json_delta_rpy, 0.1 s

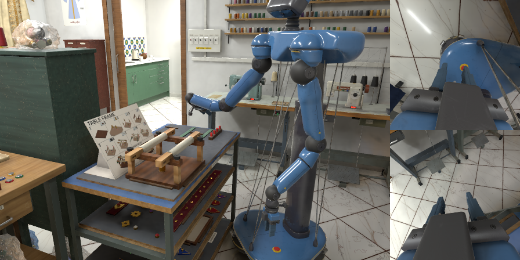R 262 -749 855, -66 -38 -65, -50 87 1, 53. L 175 212 458, 0 0 -100, 0 -100 0, 38. Base. Camera 849 1420 1436, -21 -93 -30, -97 22 0

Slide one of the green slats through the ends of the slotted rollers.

{"base": {"forward": 4.2, "left": 22.8, "turn_left": 3.0}}
